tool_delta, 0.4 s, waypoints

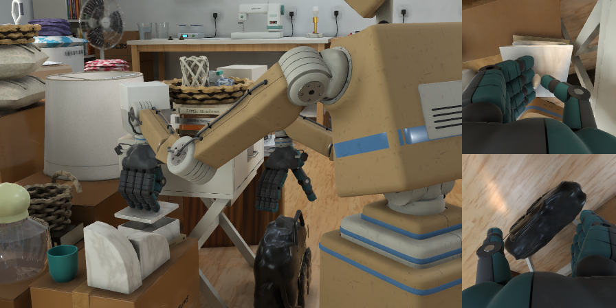R 185 582 1851, 9 99 -14, -86 0 -51, 156, tips 0 -96 181, 43 93 184, 14 93 184, -14 93 184, -43 93 184. L -257 521 1664, 0 100 0, 48 0 88, 10, tips 0 17 176, 43 -20 182, 14 -20 182, -14 -20 182, -43 -20 182. Camera 982, 0 22 97, 100 2 0

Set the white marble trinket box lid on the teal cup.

R500500500 L556366484504500496490t500483493i500509497m500510497r500508497l500509497
